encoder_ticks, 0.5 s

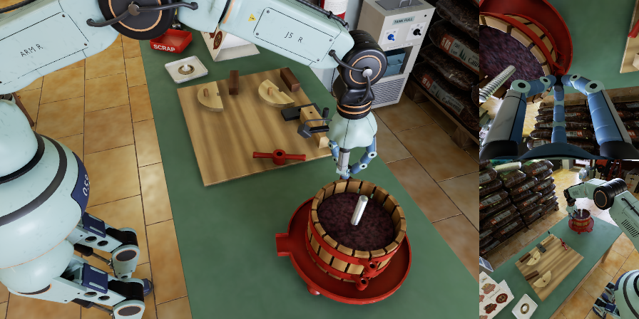R joints 16 56 54 -4 58 -59, 652 -215 926, 8 -11 -99, 71 70 -3, 11, tips 0 -14 146, 12 6 147, -11 6 146. Torso joints 302. Base. Camera 310 -616 1491, 17 65 -74, 96 -29 -3
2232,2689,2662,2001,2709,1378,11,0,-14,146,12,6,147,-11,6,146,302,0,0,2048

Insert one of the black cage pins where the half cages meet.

2232,2688,2664,2001,2707,1379,18,0,-19,146,16,8,147,-15,9,147,302,0,0,2048
